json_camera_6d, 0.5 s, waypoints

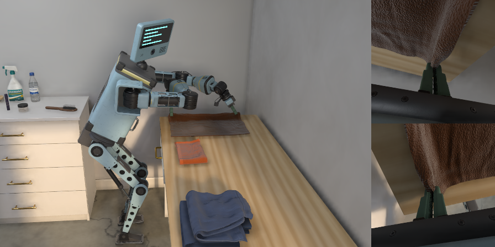R -96 -64 2485, 0 95 33, 11 32 -94, 4. L 342 -77 2531, 53 78 34, -11 -34 93, 4. Base. Camera 1772, 1 -92 -38
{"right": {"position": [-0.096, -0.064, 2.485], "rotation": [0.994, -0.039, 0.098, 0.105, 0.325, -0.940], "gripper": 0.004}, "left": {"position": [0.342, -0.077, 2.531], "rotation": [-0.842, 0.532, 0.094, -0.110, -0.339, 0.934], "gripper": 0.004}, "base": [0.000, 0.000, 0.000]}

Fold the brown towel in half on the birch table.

{"right": {"position": [-0.095, -0.080, 2.464], "rotation": [0.994, -0.038, 0.098, 0.105, 0.370, -0.923], "gripper": 0.000}, "left": {"position": [0.343, -0.092, 2.511], "rotation": [-0.843, 0.524, 0.122, -0.108, -0.388, 0.915], "gripper": 0.000}, "base": [0.000, 0.000, 0.000]}
